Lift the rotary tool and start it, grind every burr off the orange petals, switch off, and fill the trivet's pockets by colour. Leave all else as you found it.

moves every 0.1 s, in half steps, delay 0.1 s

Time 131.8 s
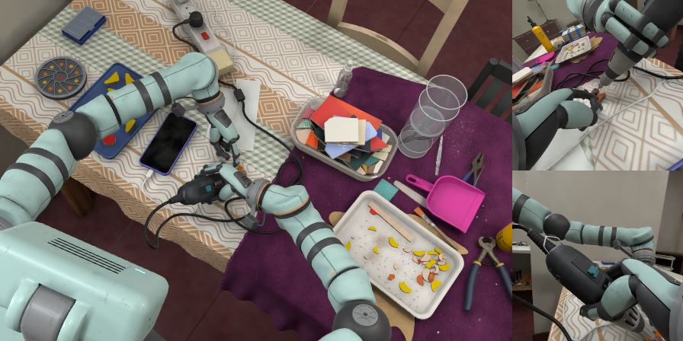C564 R495769366422563494464465587027t512514605i517557607m502551605e561725286 L503786395477592469409491541000t528434579i524408602m505467554e435738377

hold
Li493515503
hold
R501496502
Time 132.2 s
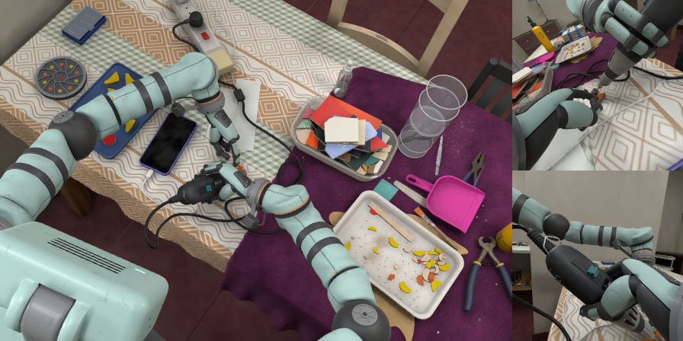C564 R495769366422563494464465587027t512514605i517557607m502551605e561725286 L503786395477592469409491541000t528434579i524408602m505467554e435738377

hold
hold
Li493515504
hold
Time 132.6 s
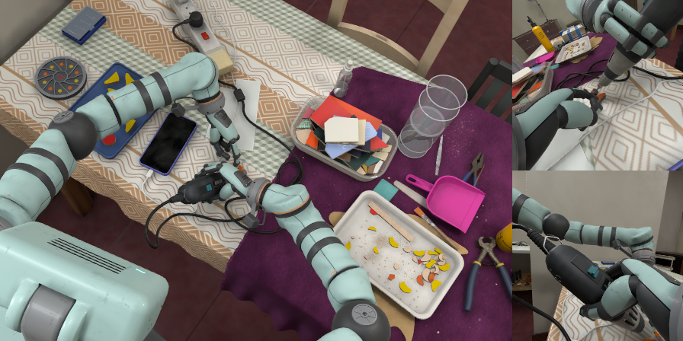C564 R496769366422563494464465587027t512514605i517557607m502551605e561725286 L503786395477592469409491541000t528434579i524408602m505467554e435738377

R501496502
hold
hold
hold
